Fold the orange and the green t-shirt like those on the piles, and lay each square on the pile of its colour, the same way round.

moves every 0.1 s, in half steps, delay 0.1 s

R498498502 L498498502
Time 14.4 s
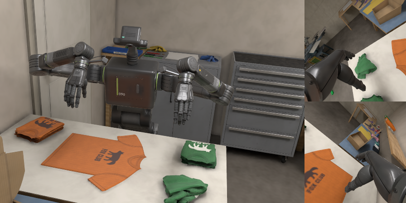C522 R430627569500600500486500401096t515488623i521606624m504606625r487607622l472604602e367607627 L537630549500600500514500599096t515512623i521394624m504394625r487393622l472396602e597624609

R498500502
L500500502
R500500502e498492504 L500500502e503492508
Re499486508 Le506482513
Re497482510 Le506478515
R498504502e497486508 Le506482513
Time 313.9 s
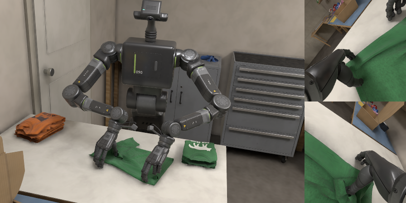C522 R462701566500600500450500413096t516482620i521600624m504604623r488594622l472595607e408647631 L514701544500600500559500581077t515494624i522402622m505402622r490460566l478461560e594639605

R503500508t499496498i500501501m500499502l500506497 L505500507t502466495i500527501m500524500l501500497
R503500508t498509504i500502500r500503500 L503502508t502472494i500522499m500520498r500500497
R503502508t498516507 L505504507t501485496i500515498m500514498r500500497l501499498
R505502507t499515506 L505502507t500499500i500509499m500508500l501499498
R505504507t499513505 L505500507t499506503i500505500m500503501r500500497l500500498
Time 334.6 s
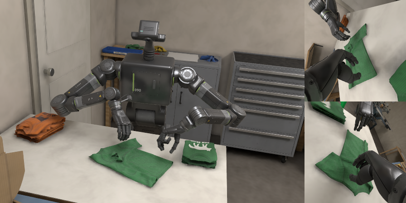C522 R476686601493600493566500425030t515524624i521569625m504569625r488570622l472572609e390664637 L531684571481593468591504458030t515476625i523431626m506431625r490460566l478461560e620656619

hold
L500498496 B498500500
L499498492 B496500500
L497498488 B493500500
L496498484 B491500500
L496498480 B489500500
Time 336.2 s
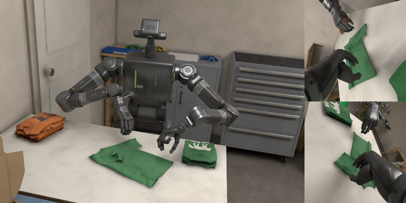C522 R478686616493600493566500424030t515524624i521569625m504569625r488570622l472572609e392664652 L531684571481593469591505458030t515476625i523431626m506431625r490460566l478461560e613659626

L499498494
hold
hold
hold
hold
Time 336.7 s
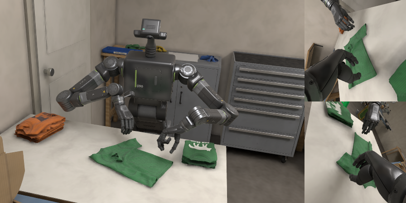C522 R478686618493600493566500424030t515524624i521569625m504569625r488570622l472572609e393664654 L531684571481593469591504458030t515476625i523431626m506431625r490460566l478461560e612659627

hold
R508500501498502502500 L501500506498502502500
R518502500498506504500 L503506510497504504500
R530506498497508504500 L506512513495506507500
R536512498495510507500 L506518515491508509500
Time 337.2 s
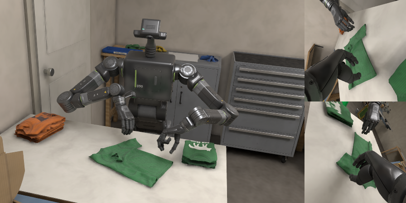C522 R480687618491599493564500423030t515524624i521569625m504569625r488570622l472572609e395666652 L531685572479592468590505457030t515476625i523431626m506431625r490460566l478461560e613659628

R540518499493512509500 L504524514491512511500
R542522501493512509500 L503530512491512511500
R537522504491508509500 L503532506495508507500
R529522505489504507500 L500530504
R519518506491500505500 L498522502
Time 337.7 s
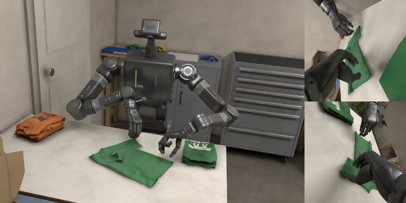C522 R490692617483598489557500418030t515524624i521569625m504569625r488570622l472572609e410673644 L532692574469588464586510449030t515476625i523431626m506431625r490460566l478461560e615663634

R511514507494500503500 L498516502
hold
R500500502498500500500
L498498502
hold
